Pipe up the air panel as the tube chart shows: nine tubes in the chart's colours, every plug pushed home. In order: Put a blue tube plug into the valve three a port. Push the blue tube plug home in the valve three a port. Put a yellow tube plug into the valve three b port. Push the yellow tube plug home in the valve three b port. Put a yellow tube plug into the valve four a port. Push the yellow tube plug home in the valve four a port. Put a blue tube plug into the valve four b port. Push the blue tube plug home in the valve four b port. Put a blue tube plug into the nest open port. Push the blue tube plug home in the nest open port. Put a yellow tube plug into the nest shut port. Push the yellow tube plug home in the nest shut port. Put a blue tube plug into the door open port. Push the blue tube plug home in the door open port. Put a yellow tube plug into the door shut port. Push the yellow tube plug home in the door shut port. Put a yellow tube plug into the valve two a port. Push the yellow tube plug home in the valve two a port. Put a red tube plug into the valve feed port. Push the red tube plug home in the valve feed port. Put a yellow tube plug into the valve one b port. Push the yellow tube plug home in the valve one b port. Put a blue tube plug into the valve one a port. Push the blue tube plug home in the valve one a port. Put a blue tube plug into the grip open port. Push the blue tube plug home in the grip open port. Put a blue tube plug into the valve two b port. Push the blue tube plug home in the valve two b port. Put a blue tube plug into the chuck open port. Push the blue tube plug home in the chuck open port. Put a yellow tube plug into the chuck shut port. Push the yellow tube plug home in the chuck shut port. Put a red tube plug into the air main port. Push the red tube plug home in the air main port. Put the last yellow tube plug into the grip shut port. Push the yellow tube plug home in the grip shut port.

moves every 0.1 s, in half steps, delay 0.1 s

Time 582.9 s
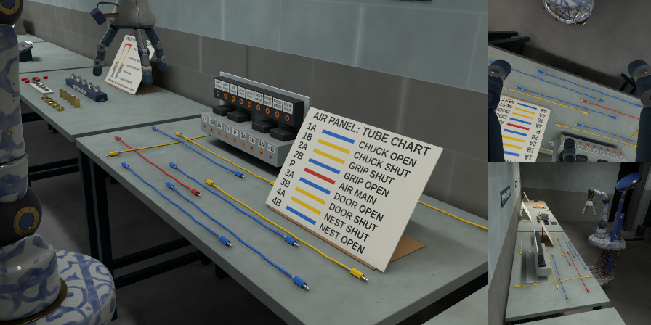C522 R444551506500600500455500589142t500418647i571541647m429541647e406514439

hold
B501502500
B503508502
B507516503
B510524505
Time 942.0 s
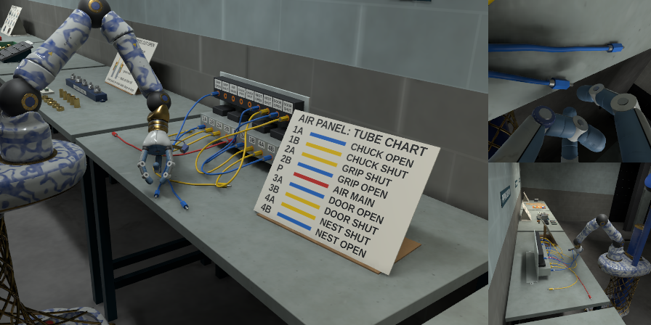C522 R440645580504577436505436424028t500528603i517509647m483510646e390532633

hold
R500510500517502500500
R500522500535502503500
R501528497541502503500
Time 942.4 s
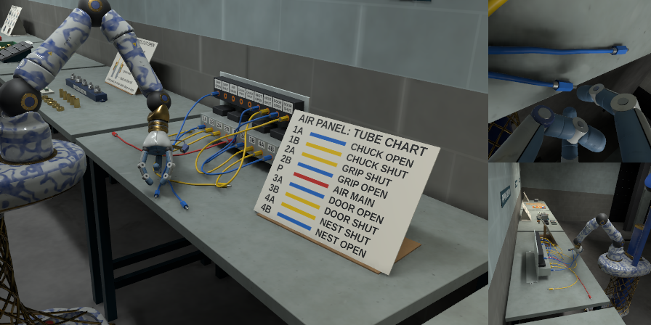C522 R440646581503581442504442419029t500528603i517509647m483510646e391531631

R502530499539500501500
R501524502528500501500
R500516500
R500508500506500500500
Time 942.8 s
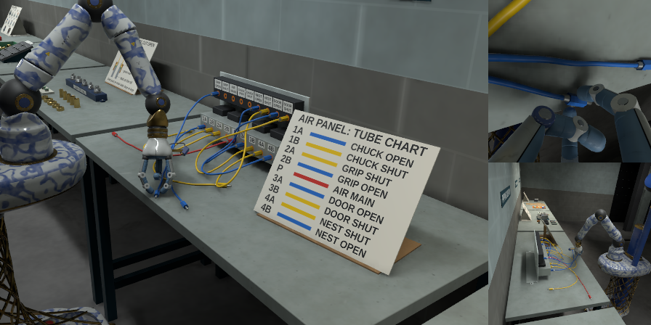C522 R440652582502592461505461408029t500528603i517509647m483510646e396526617

hold
hold
hold
Ri491495500m508495500
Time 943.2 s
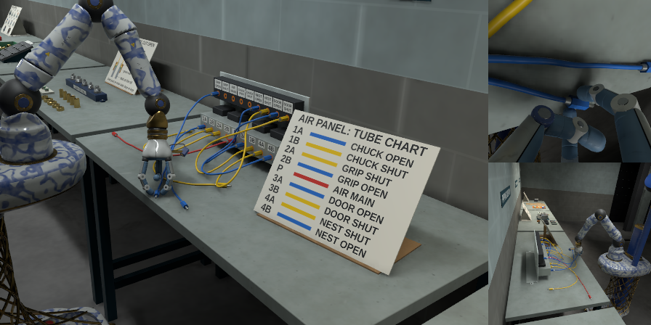C522 R440653582502593463505463407028t500528603i517509647m483510646e397526615

Ri483490491m517490492
Ri482490489m517490490
Ri484491489m519491488
Rm521495488
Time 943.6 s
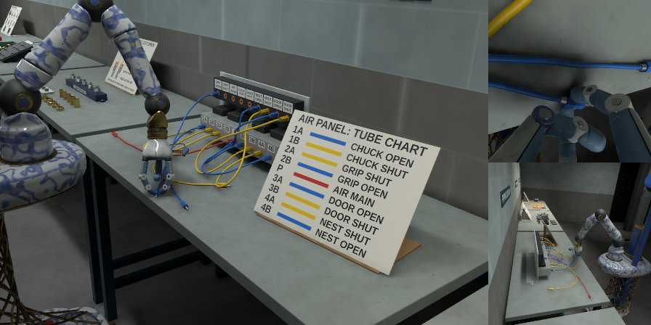C522 R440653582502593463505463407019t500528603i512502644m487502644e397526615

Rm523499488
Ri484498492m522500488
hold
hold
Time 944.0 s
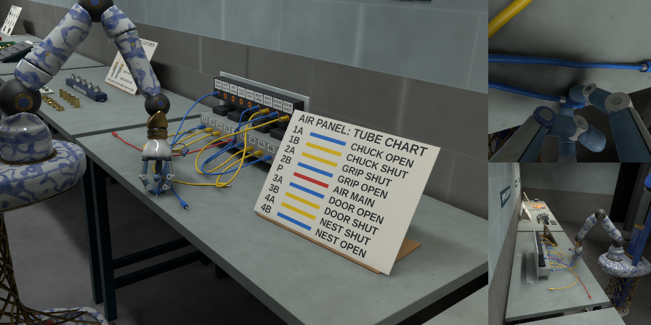C522 R440653582502593463505463407019t500528603i513501644m489502644e397526615

R500484500
R501466504
R500444517501490502500
R503434533503476501500
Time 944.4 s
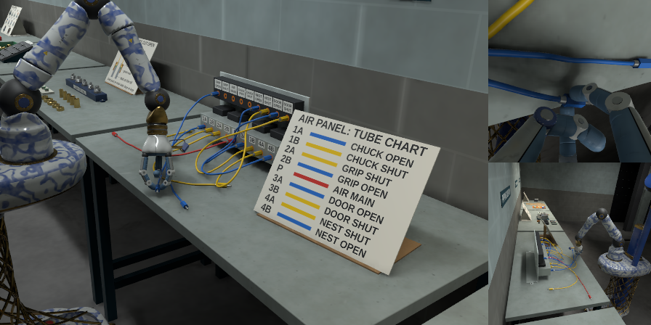C522 R440648582502593463505463407019t500528603i513501644m490502644e395524614

R502442544505456502500
R501458552505438502500
R503468564503428501500
R503470575503426501500
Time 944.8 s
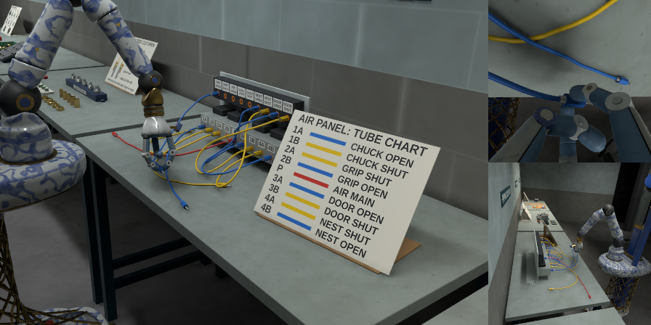C522 R441637592514594469538466414019t500528603i514501644m490503644e383515610

R504474583503426503500
R503476588503426503500
R503480594503428503500
R504480596503426503500
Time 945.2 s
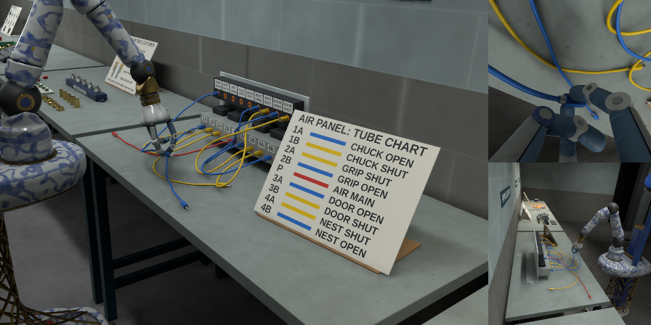C522 R442632610526595481577467446019t500528603i514501644m490503644e376511607

R506484597503426501500
R513486597502426499500
R524492593501428497500
R541496587501430497500
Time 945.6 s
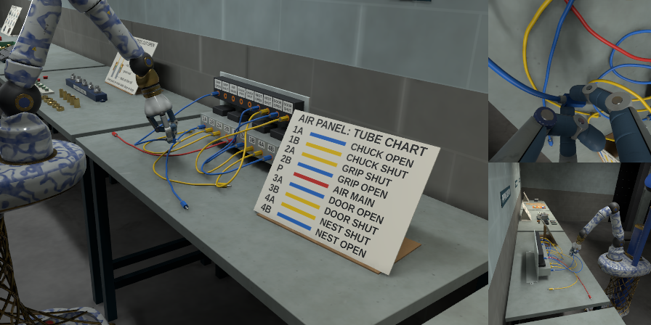C522 R443628631532595497594468493019t500528603i514501644m490503644e374510605

R566504581501434502500
R588510575499438504500e597546486
R601516566500438506500e610560477
R602522556501440504500
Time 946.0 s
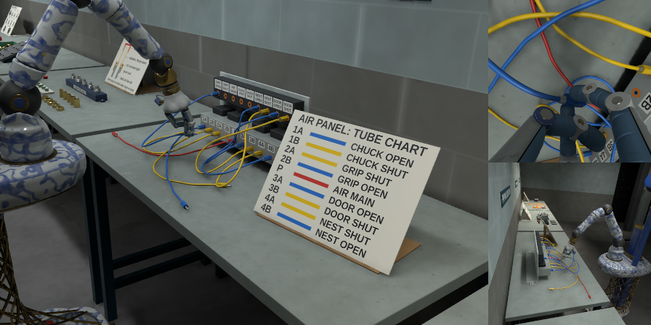C522 R458629648529595510588470537019t500528603i514501644m490503644e387516605

R591532549503462501500
R576538543
R552534533502498499500
R530524519
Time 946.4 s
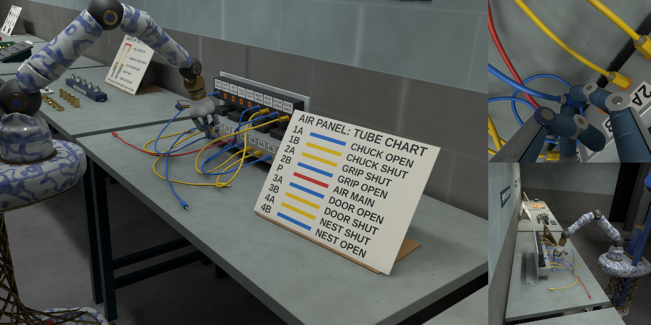C522 R476636659523596516577472557019t500528603i514501644m490503644e408533606

R515512507
hold
hold
hold
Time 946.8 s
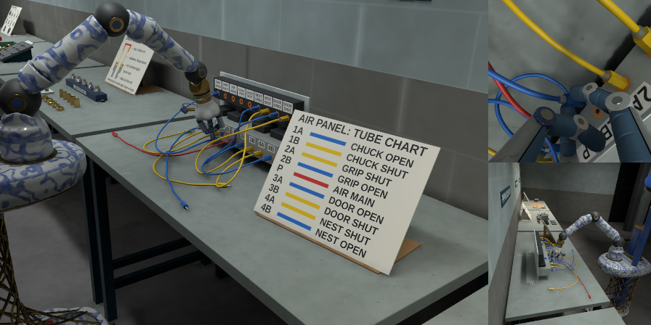C522 R478637661524596517577471556019t500528603i514501644m490503644e409535607

hold
hold
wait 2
R503498501506508494500
R507496502511514488500
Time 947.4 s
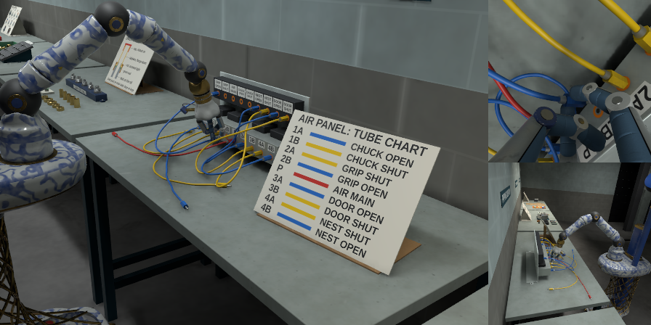C522 R478637661526595518578469554019t500528603i514501644m490503644e409534607

R510496503510512486500
R510498505509510489500
R508498506
R508498504
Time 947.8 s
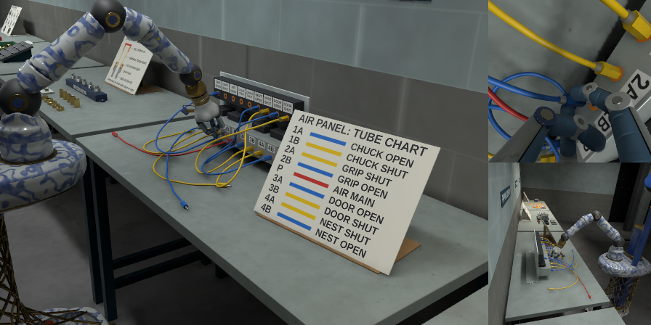C522 R480637661534592521579460546019t500528603i514501644m490503644e407532608

R506500504
R506500504
hold
hold
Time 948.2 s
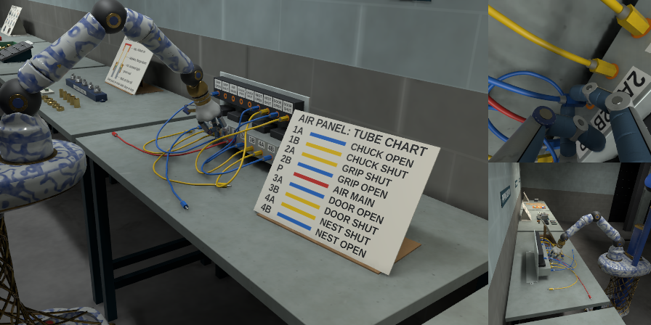C522 R481637662534591521579460546019t500528603i514500644m490503643e407533609

hold
hold
R503500501
R505500502
R506498504
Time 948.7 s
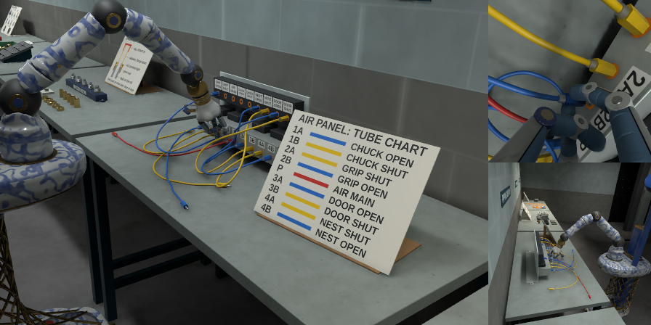C522 R481637662534591521579460546019t500528603i514500644m491504643e407533609

R506498506
R507500508
R509500507
R509500507
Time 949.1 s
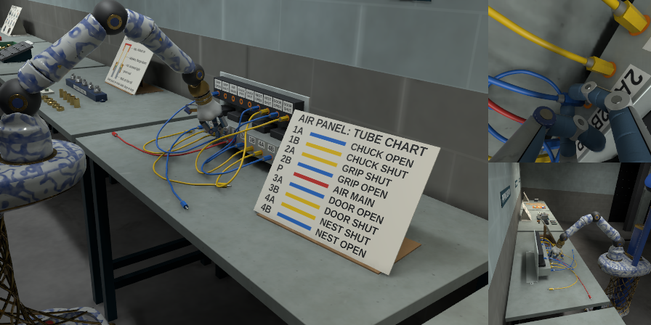C522 R482637663534592521579460546019t500528603i514498644m491502643e408534609

R509500507
R503498503501498497500
R500500500
R500500500501498497500
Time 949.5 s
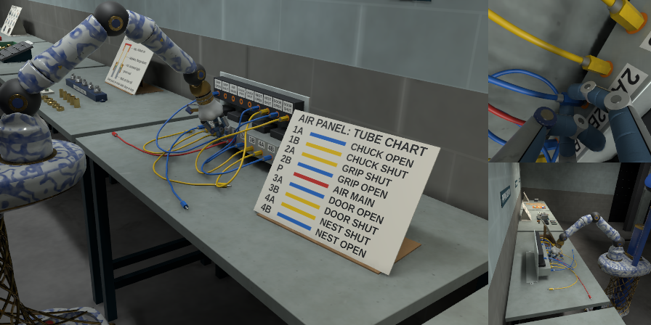C522 R483637664535591522579459546019t500528603i514498644m491501642e408534609

hold
hold
Rt500500499i501503499m499503499
Ri509505499m491505499
hold
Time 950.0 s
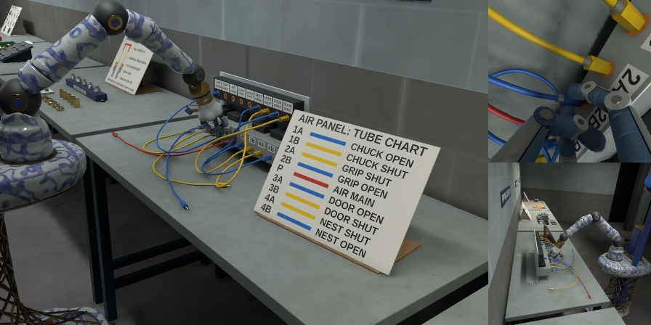C522 R483637663535591522578458547019t500528602i515498644m490502642e408534609

R500500500i509505498m491505498
Rt500500501i502506502m494505503
Ri497505504m499503505
Rt500500499i494504503m503501503
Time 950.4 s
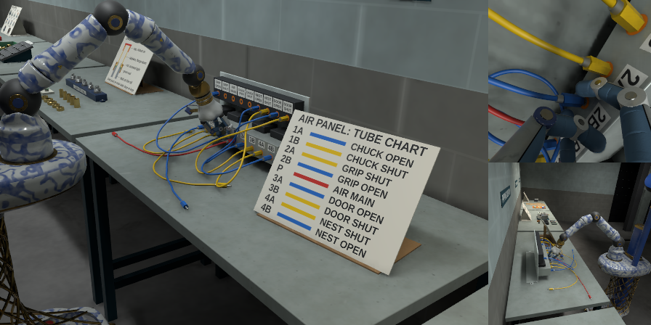C522 R483637664535591522578458547032t500528602i523504642m481507641e408534609

Ri494502502m503500503
hold
Ri498501501
hold
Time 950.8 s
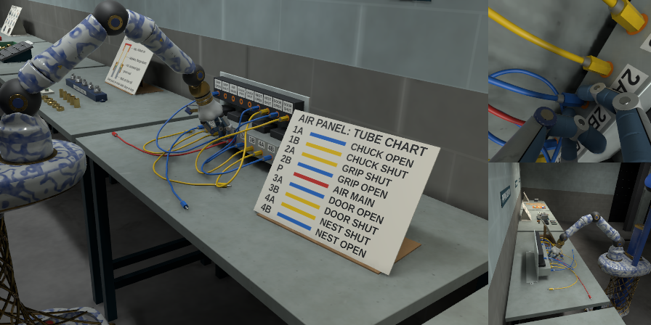C522 R483637664535591522578458547029t500528601i518509646m482509646e408534609

Rt500500501m501500500
R497500499501500497500
R489502493504494492500t500500501
R479502488506490487500
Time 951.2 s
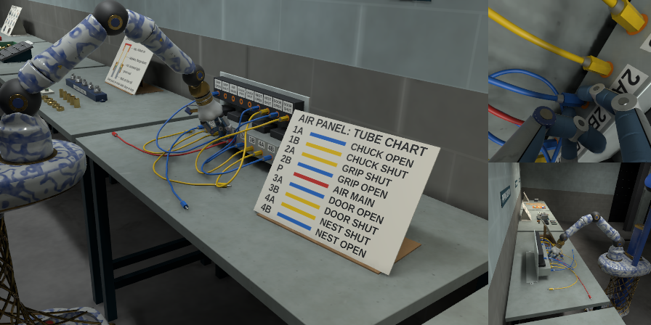C522 R483637663536591523578458547029t500528602i517509647m483509646e408534609

R476502487506490487500
R481502488505490490500
R489502493504494494500
hold
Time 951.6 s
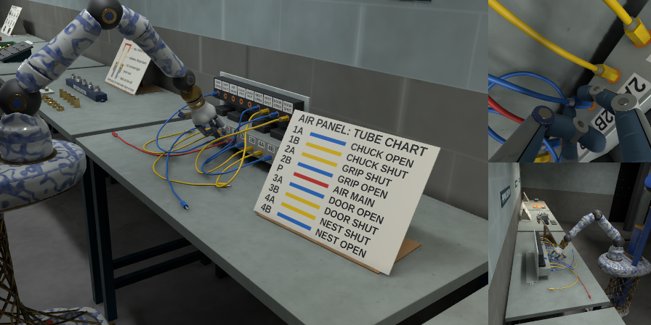C522 R479637661542586529570449550028t500528602i517509647m483509646e404529606

hold
hold
Ri492496500m509495500
Ri485491494m515492494
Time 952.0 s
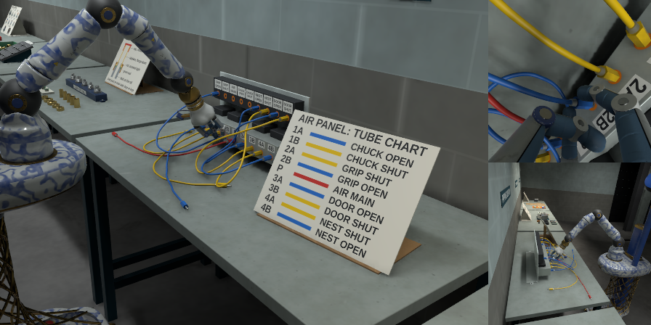C522 R479637661542586530570448550028t500528602i517509647m483509646e405529606

Ri484491492m516491492
Ri481490488m519491488
Ri481493487m519493487
Ri480495488m520495488
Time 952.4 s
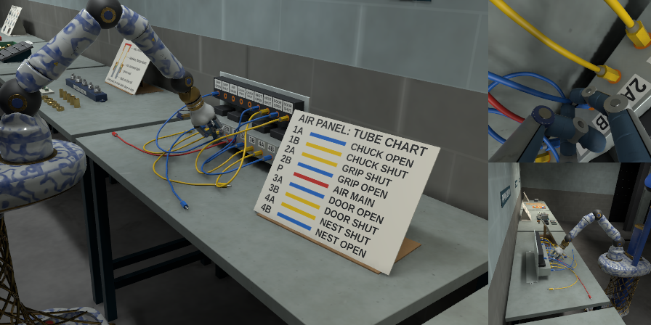C522 R479637661542586530570448550017t500528602i510502645m490503645e405529606

Ri481496488
Ri481497489
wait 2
R505500502
R511498507
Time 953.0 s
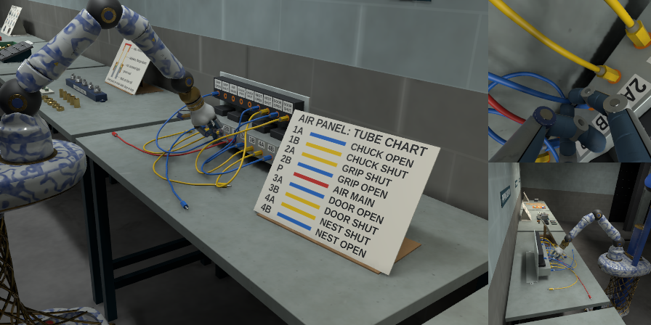C522 R479637661542586530570448550016t500528602i509502644m490502644e405529606

R517498511
R520498514
R522498516t500500499
R522500516t500500498i482505492m518504492
